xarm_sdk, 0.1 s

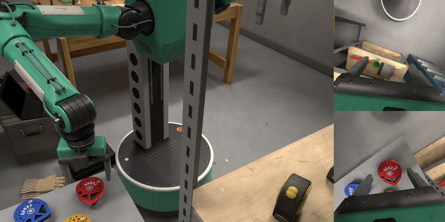R 433 -628 68, 0 -1 -100, 57 82 -1, 94. L 549 -71 413, 0 0 -100, 0 100 0, 110. Camera 980 -821 666, -62 53 -58, 65 76 0
right.set_servo_cartesian([432.9, -628.5, 67.8, -179.4, 0.2, 145.0])
right.set_gripper_position(726)
left.set_servo_cartesian([548.6, -70.6, 413.0, 179.9, -0.2, -179.9])
left.set_gripper_position(850)

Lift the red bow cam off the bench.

right.set_servo_cartesian([435.7, -630.6, 54.4, -179.4, 0.1, 145.0])
left.set_servo_cartesian([548.7, -70.7, 412.9, 180.0, -0.1, -179.9])
